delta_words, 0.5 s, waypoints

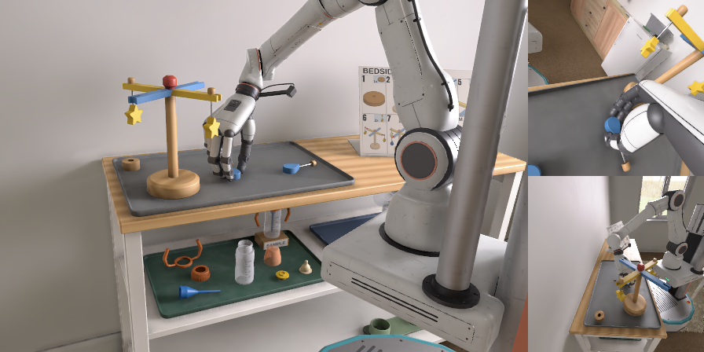R -63 404 1068, 0 100 0, -56 0 -83, 38, tips 22 37 177, 33 96 178, 9 95 178, -14 57 94, -30 56 85. Camera 431, 1 36 93, 100 -4 0

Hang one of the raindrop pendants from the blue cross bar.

R right 0 tipaway 0 close 19t500507499i500496500m500495499r500500499l500500499
